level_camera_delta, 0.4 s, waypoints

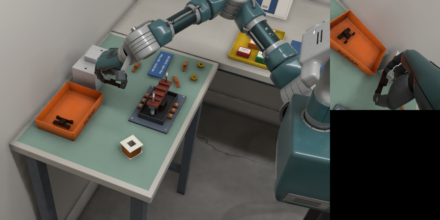R -100 859 963, 8 98 19, -93 0 37, 34, tips 15 13 124, 15 79 125, 7 45 63, -10 42 56, -22 41 51. Base. Camera 977, 5 71 70, 100 -7 0

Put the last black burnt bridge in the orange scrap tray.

R410540480500501501485t500514498i501486498m500500500r500501499l500500500 B500499500
